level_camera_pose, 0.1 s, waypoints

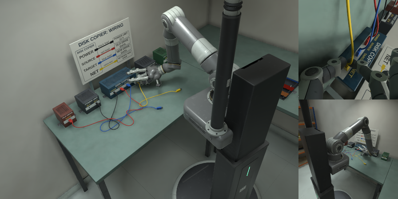R -172 1036 1332, -89 46 1, -42 -82 -39, 0, tips 0 -16 176, 30 103 173, 0 8 178, -30 95 176. Base. Camera 1082, -6 67 74, 100 9 0
R457759583411546501458418461000t500500500i500500500m500500500r500500500 B500500500

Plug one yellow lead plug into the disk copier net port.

R455759585411546501457418462000t500509496i500505496m500487494
